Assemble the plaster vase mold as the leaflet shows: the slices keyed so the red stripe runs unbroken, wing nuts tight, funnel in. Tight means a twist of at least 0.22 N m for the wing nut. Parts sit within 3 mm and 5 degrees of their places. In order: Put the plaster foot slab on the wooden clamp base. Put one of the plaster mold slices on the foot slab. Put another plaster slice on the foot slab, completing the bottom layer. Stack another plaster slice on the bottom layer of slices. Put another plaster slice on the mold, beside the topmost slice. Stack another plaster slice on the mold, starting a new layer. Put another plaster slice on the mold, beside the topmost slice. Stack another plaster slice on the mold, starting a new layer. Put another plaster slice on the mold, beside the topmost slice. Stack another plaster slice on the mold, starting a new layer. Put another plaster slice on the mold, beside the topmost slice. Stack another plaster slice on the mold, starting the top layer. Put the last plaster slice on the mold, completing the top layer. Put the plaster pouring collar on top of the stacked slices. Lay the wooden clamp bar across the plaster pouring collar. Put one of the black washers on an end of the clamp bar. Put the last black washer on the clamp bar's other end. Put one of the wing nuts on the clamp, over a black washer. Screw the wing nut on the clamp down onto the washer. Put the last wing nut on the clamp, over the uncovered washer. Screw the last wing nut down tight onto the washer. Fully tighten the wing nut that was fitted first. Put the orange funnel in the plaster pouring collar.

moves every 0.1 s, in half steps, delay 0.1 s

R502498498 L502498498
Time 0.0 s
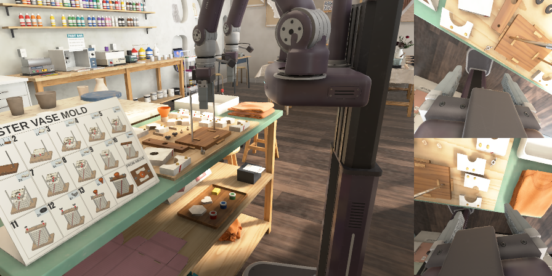C521 R525560600500600500520500598094e548446566 L494565497500600500521500598094e519448472

R486502490498500502500 L488504502502500502500
R462508477496498504500 L468512507506500504500
R433516461494496508500 L440522517514502506500
R405522446488496512500 L416532526522502510500
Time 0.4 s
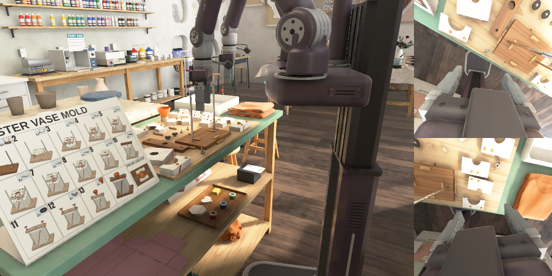C521 R517562595497600498519503598094e544448566 L487568500497600505522496597094e515451472

R389526438484494516500 L401536534528502514500
R383526436484494520500 L395538538530502517500
R383526436484494522500 L397538540526502514500
R383526434484494522500 L403536542518502512500
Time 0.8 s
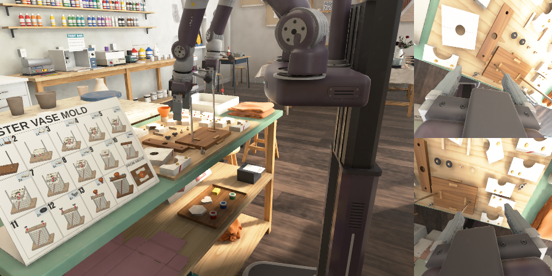C521 R492568582487598486514516598094e532455564 L465576507488596524525480595094e504463472

R383526434484494520500 L419530539512500508500
R383528434484494522500 L439524529
R387532434488494520500 L464512517
R395536434494494514500 L486502506
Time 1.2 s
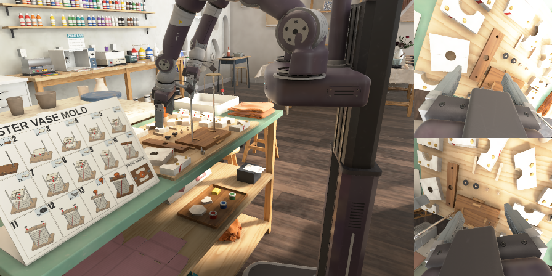C521 R468575568476594474506528596094e519467561 L451582514485595528525476594094e497474474

R411532442498494508500
R433526453500496506500
R461518469500498504500 L502498498
R484506488
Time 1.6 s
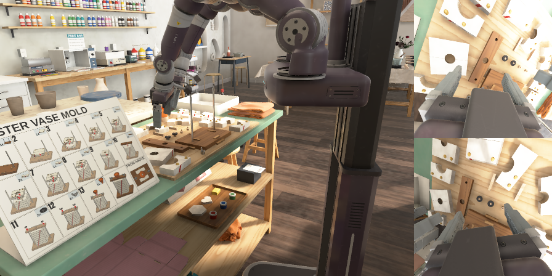C521 R453582558474593472502529596094e511476556 L450582514485595529525476594094e497474474

hold
R500496500
L502498498500502500500
hold
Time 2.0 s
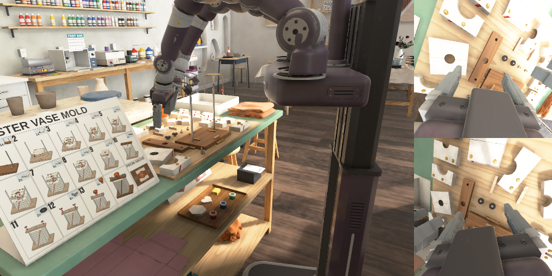C521 R453582558474592472502529596094e510476556 L450582514485595529526476594094e497474474

hold
R502496496
hold
hold
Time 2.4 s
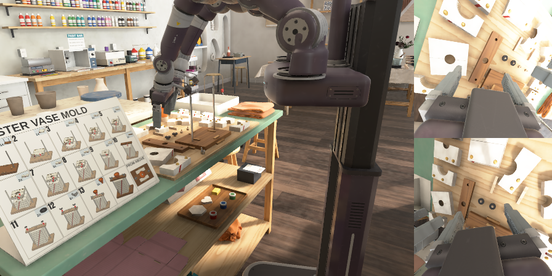C521 R453582558473592472502529596094e511476556 L450582514485595529526476593094e497474474

hold
B502503496
B509512485
R500498496 B518523471
B526534458
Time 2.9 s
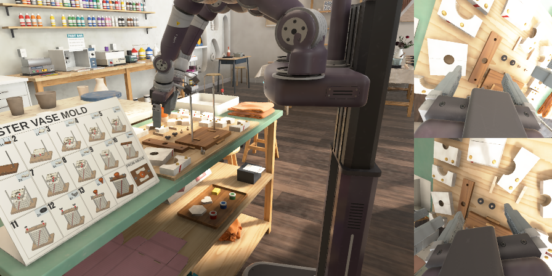C521 R453581559472592473505530595094e509476554 L449581516485595529529476593094e492474473

B532541448
B536546442
B538547440
B536545442
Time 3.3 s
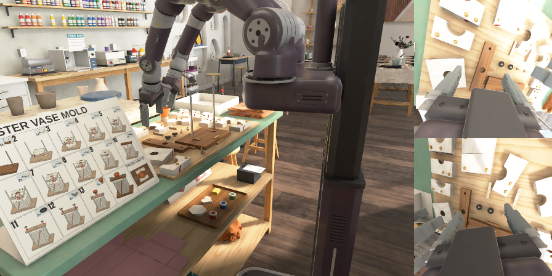C521 R448582563469592478520529594094e504476551 L437582521491595531543476587094e473474473

B532540448
B525532459
B517522472
B508511486
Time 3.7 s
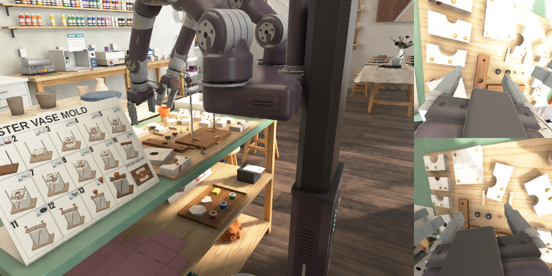C521 R445582569466592482533529590094e500476548 L428582528495595532555476580094e460474476

hold
hold
hold
hold
